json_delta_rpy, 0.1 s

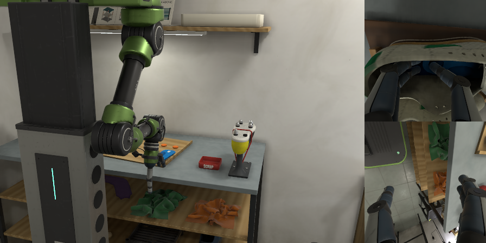R 181 -220 861, 37 0 -93, 93 0 37, 126, tips 0 -75 146, 12 74 147, -12 74 147. L 566 581 850, 7 3 -100, 99 15 7, 17, tips 0 17 145, 12 -16 146, -12 -16 147. Base. Camera -1055 -687 1498, 92 26 -29, 28 -96 1

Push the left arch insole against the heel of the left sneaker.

{"left": {"position": {"x": 1.0, "y": 0.1, "z": 4.0}, "rotation": {"roll": 0.2, "pitch": -0.9, "yaw": 0.2}}}
